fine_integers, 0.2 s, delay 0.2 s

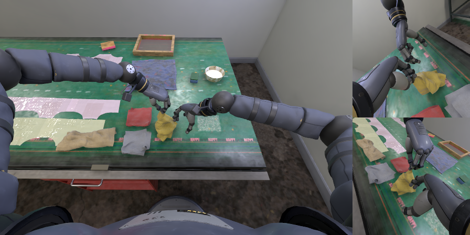R 458 -24 962, -27 29 -92, 81 58 -5, 65, tips 15 7 124, 24 87 125, 6 86 125, -10 40 66, -21 39 60. L 525 67 980, -5 -6 -100, 2 100 -6, 0, tips 15 -47 121, 24 -52 124, 6 -50 124, -10 -43 56, -22 -42 51. Base. Head 0 55. Camera 122 0 1498, 57 0 -82, 0 -100 0
45825,-2383,96162,-12719,-24428,-1894,6493,1470,681,12427,2378,8710,12529,635,8637,12493,-1000,4016,6600,-2099,3902,5988,52467,6655,97998,-376,-30906,913,0,1530,-4732,12109,2397,-5171,12419,610,-5043,12379,-990,-4291,5606,-2176,-4183,5118,0,0,0,6,9602

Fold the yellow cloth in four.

49408,-2772,95411,-14189,-21835,-3059,6490,1487,622,12411,2439,8737,12593,640,8642,12488,-1003,4012,6601,-2062,3908,6001,52463,6658,98002,-373,-30906,913,0,1770,-5832,11601,2171,-4417,12098,523,-4378,11966,-998,-4300,5571,-2138,-4189,5124,-1,0,0,3,9602
